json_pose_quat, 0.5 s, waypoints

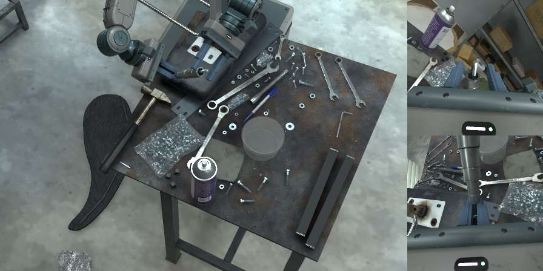R 666 139 146, -24 74 -62, 97 13 -23, 6. L 680 225 254, 94 -10 -33, 14 -75 64, 42. Camera 1512 605 1671, -42 -19 -89, -44 90 2
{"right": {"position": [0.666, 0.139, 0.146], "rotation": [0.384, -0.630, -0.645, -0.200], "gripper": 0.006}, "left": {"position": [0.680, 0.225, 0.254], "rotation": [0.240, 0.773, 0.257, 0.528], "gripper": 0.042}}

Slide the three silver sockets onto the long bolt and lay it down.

{"right": {"position": [0.667, 0.139, 0.146], "rotation": [0.384, -0.629, -0.645, -0.203], "gripper": 0.000}, "left": {"position": [0.678, 0.227, 0.256], "rotation": [0.225, 0.741, 0.270, 0.572], "gripper": 0.002}}
